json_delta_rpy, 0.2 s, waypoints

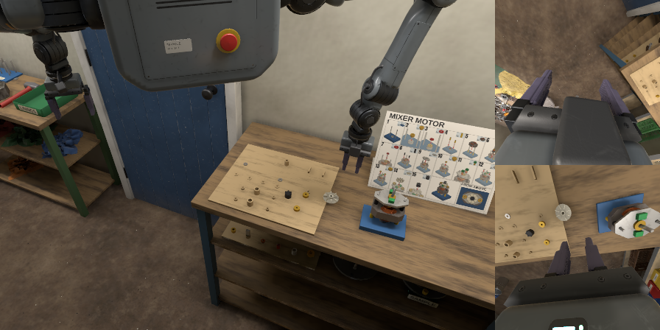R 34 -467 216, 0 1 -100, -58 -82 -1, 31. L 318 388 384, 0 0 -100, 0 -100 0, 94. Base. Camera -754 51 995, 74 -16 -66, -22 -98 -1

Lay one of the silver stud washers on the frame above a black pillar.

{"right": {"position": {"x": 50.5, "y": 44.7, "z": -1.0}, "rotation": {"roll": 0.1, "pitch": 0.0, "yaw": -0.1}}, "left": {"position": {"x": 0.4, "y": 0.2, "z": 0.2}}}
